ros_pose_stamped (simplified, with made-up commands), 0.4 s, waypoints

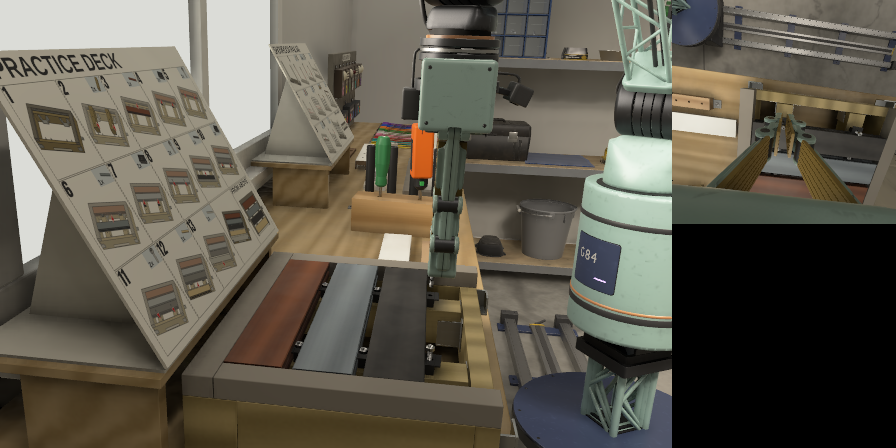R 784 405 129, 0 0 -100, 49 87 0, 8. Base. Camera 1185 1057 388, -35 -89 -28, -93 36 3
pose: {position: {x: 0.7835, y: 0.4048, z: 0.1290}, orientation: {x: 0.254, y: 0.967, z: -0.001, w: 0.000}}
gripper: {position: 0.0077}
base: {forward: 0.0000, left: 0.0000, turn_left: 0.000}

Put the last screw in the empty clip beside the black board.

pose: {position: {x: 0.7840, y: 0.4048, z: 0.1189}, orientation: {x: 0.254, y: 0.967, z: 0.000, w: 0.000}}
gripper: {position: 0.0000}
base: {forward: 0.0000, left: 0.0001, turn_left: 0.000}
